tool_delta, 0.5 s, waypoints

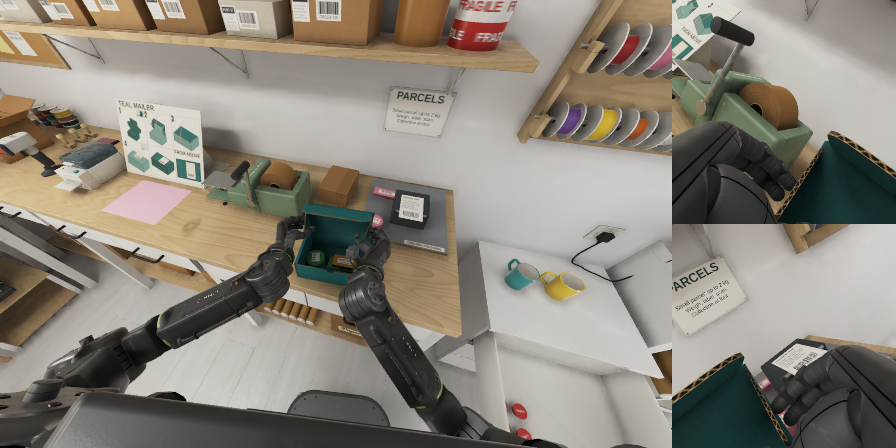R 77 457 363, -35 34 87, 93 0 37, 26, tips 13 20 105, 18 59 106, 3 58 106, -11 59 102, -24 61 92. L -80 458 397, 68 35 65, 69 0 -72, 26, tips 13 -20 105, 17 -58 105, 3 -59 106, -11 -59 102, -23 -61 92. Base. Head 6 49. Camera 1483, 0 75 66, 100 0 0

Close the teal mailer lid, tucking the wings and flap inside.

R500500500500500500497t500500500i500495499m500500500r500499500l500500500 L500500500500500500498t500500500i501503499m500501500l500500499 B500500500
